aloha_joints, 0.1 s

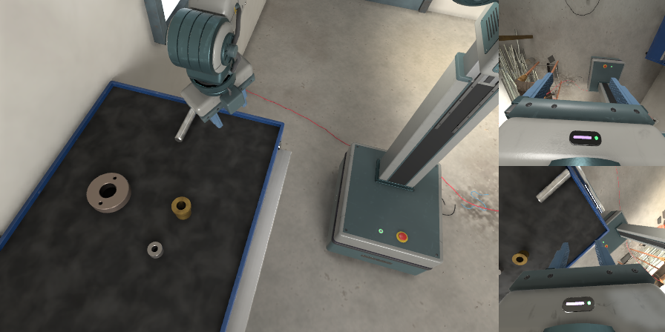R joints -21 116 86 -60 89 -61, 433 -636 157, -30 7 -95, -79 54 29, 50. L joints -11 146 119 139 -55 19, 451 378 237, 0 0 -100, 0 -100 0, 110. Torso joints 768. Camera 817 -507 635, -50 -11 -86, -27 96 4
[-0.194, 2.557, 2.083, 2.422, -0.964, 0.336, 1.00, -0.366, 2.020, 1.502, -1.051, 1.547, -1.060, 0.46, 0.768]

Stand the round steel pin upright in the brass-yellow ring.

[-0.194, 2.557, 2.083, 2.422, -0.964, 0.335, 1.00, -0.461, 1.999, 1.402, -1.083, 1.550, -0.817, 0.46, 0.768]
